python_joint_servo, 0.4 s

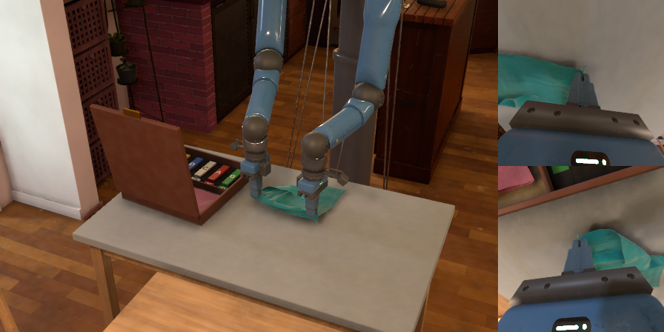R joints -36 26 57 0 -83 -65, 489 83 823, 1 0 -100, -98 -19 -1, 3. L joints 9 2 90 0 -92 -88, 449 276 822, 1 0 -100, 98 19 1, 3. Torso joints 766. Base. Camera 1605 1211 1875, -60 -62 -52, -71 70 -2
right.servo_j([-0.634, 0.454, 1.000, -0.005, -1.441, -1.132])
right.gripper.move(0.003)
left.servo_j([0.161, 0.041, 1.574, -0.001, -1.602, -1.536])
left.gripper.move(0.003)
torso.move(0.766)
base.move(0.000, 0.000, 0.000)

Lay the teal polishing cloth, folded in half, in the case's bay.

right.servo_j([-0.633, 0.425, 1.296, -0.047, -1.589, -1.181])
right.gripper.move(0.006)
left.servo_j([0.156, 0.029, 1.839, -0.024, -1.726, -1.493])
left.gripper.move(0.006)
